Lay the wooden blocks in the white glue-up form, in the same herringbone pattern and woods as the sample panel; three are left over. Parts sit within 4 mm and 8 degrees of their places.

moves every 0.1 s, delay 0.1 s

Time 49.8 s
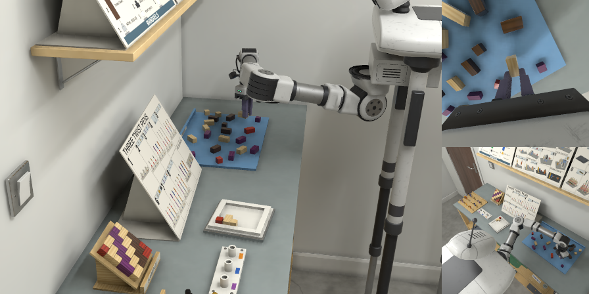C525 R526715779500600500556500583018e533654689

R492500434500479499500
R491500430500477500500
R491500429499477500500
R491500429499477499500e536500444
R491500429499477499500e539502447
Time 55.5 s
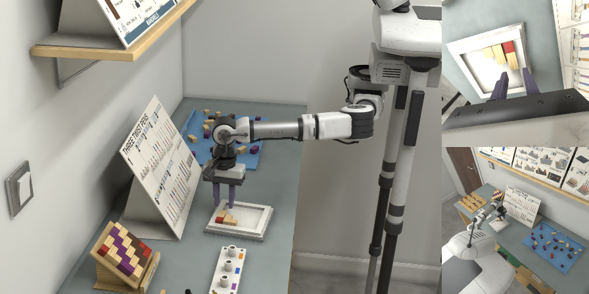C525 R503717615500600500404500529031e593656621

R512500565500517500500
R513500568501517500500
R513500570501518500500
R514500570501518499500
R514500571501518499500
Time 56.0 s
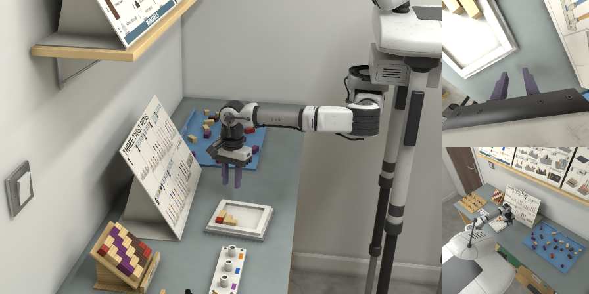C525 R509717645500600500416500554031e596654621

R513500570501518500500
R513500570500518500500e477499508
R513500569500518500500
R513500570501518499500
R513500569501518499500
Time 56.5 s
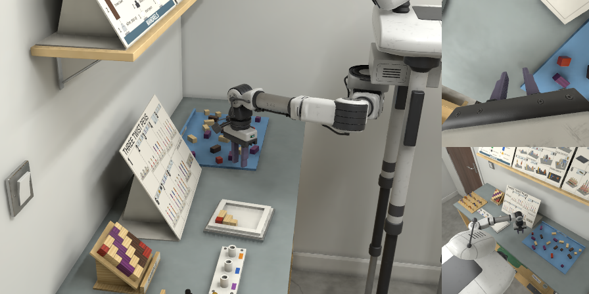C525 R516716681500600499437500578031e587652625

R513500569501518500500
R514500569501518500500
R514500569500518500500
R513500569500518500500
R513500569501518500500
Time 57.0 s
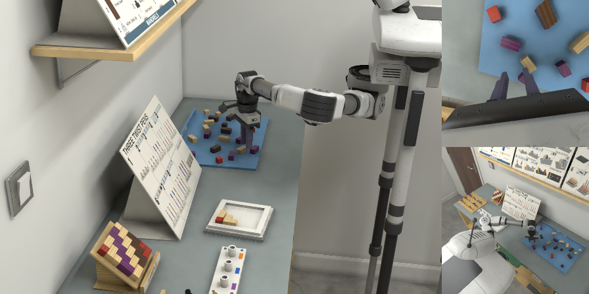C525 R523716716500600500465500594031e566650637

R513500569501518500500e456503547
R513500569500518500500
R513500569500518500500
R513501569501518500500
R513501568501518500500
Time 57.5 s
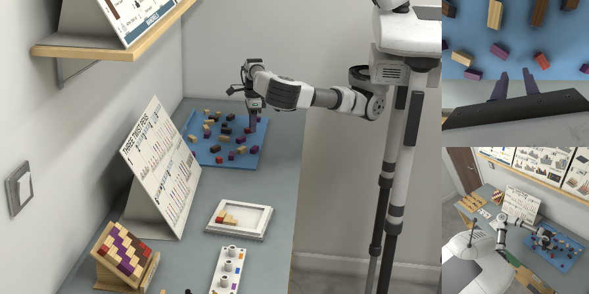C525 R530717752500600499497501600031e544649663

R512502566501517500500
R512502563500516500500
R510502552500514500500
R507501539501511500500
R504501523501506500500
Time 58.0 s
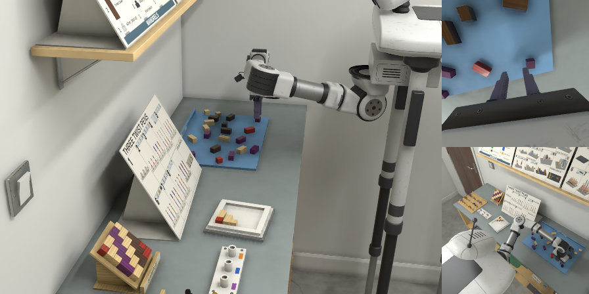C525 R536717782500600499524501597031e533651695

R502500511501503500500
R500500504
hold
hold
hold
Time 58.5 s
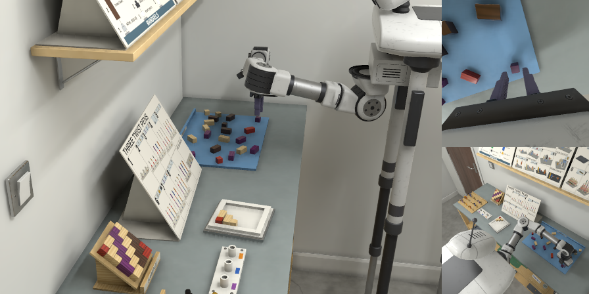C525 R538718791500600500532500595031e532652701

hold
R500504500
R500509499
R501513499
R500514500
R500511500
R500507500
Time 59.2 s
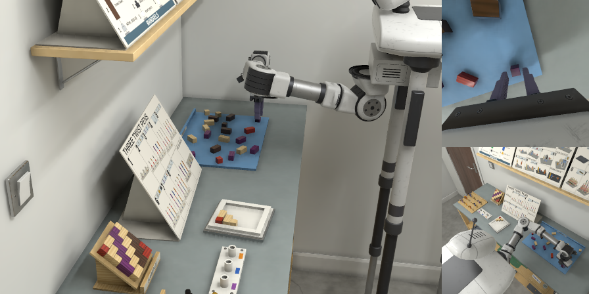C525 R538722791500600500532500595031e532654701

hold
hold
R500500500500500500469
hold
hold
hold
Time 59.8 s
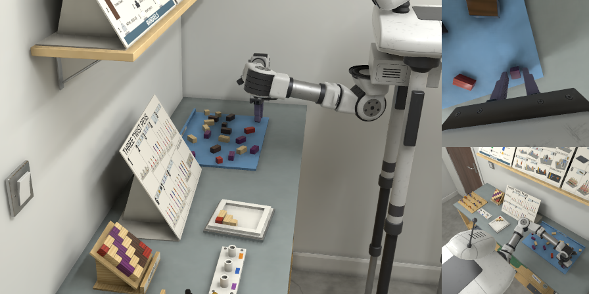C525 R538724791500600500532500595031e532655701

hold
hold
hold
hold
R500488500
R500478499e502492498
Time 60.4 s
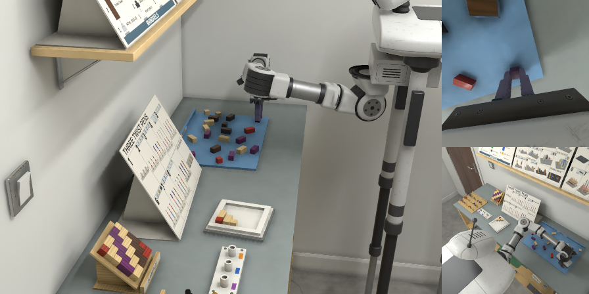C525 R538724791501600500532500595018e531655701

R499475494e503490493
R497481486e503493485
R494489468
R491497451
R489500439
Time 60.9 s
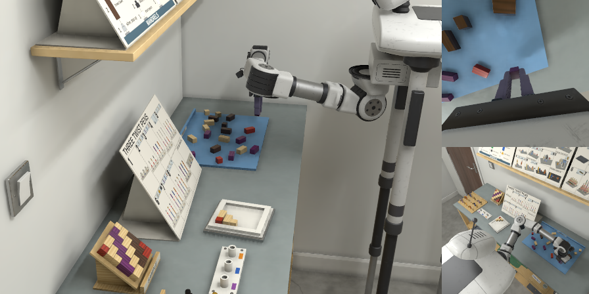C525 R537714784500600500532500595018e533651694

R489500435
R489500434499499500500
R488500434e528505441
R488500434
R488500434500499499500
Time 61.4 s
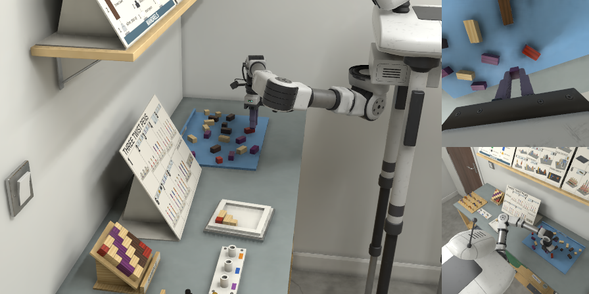C525 R530714748499600500531500595018e544651662

R488500435
R488500435
R488500435
R487500434
R487500434500499500500e542508470
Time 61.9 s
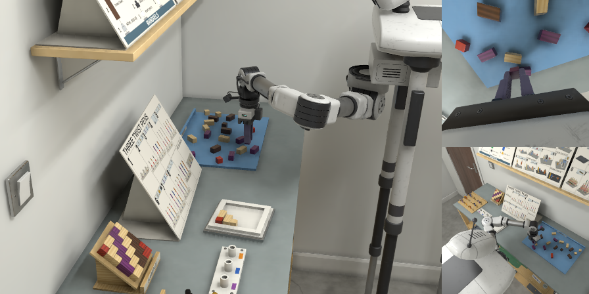C525 R524714718500600501530500595018e565654637

R487500434e541511473
R488500435
R488500434499499500500
R488501434
R487501434
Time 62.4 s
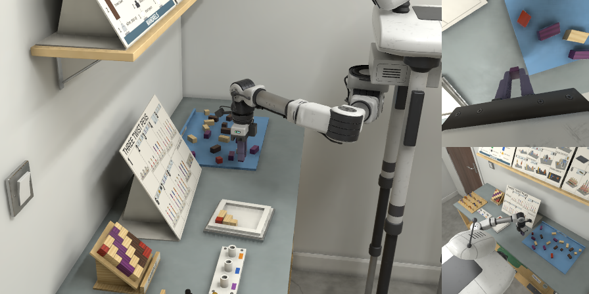C525 R518714684500600501529499596018e585659624

R487500434
R488500434
R488500434500499500500
R488501435
R488503437
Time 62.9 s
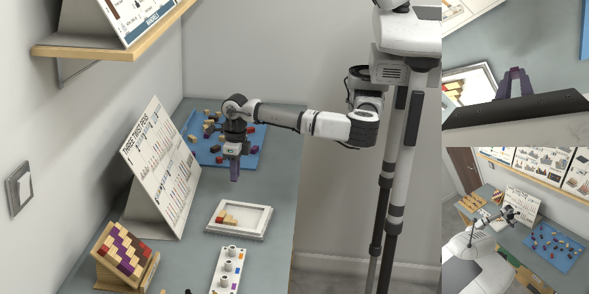C525 R511715647501600501528499596018e596661620

R488504441499499501500
R490504451
R492503463
R495502478
R497501489
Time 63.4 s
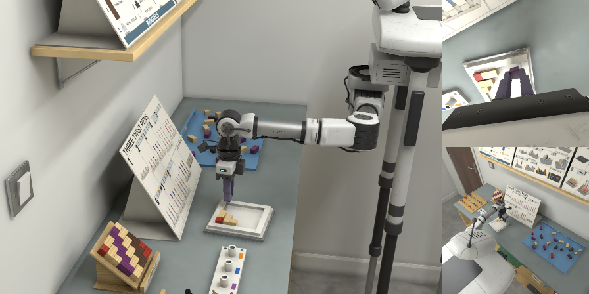C525 R506716622500600501527499596018e597663619

hold
hold
hold
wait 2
R500501500
R500502499
